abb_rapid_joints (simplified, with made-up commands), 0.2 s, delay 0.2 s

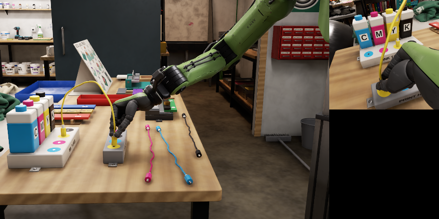R joints -16 48 103 -47 117, 478 -453 82, 63 19 -75, 31 -95 2, 0, tips 16 36 126, 16 53 126, 6 44 63, -10 42 56. Torso joints 815. Base. Camera 1042 337 388, -67 -70 -24, -72 69 1
MoveAbsJ [-16.1,48.1,103.1,-47.3,116.8], v10, fine, tool0;
g_MoveTo 0.0;
Set_thumb [16.3,36.4,125.8];
Set_index [16.2,53.3,126.1];
Set_middle [6.2,44.5,63.3];
Set_ring [-10.1,42.2,55.9];
Set_torso [814.9];
Set_base [0.0,0.0,0.0];

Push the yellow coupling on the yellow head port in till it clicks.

MoveAbsJ [-15.2,47.2,100.6,-46.1,115.3], v50, fine, tool0;
g_MoveTo 0.5;
Set_thumb [16.3,56.4,118.8];
Set_index [19.2,36.3,119.1];
Set_middle [6.2,45.4,62.3];
Set_ring [-10.1,43.2,55.9];
Set_base [0.3,0.0,0.0];
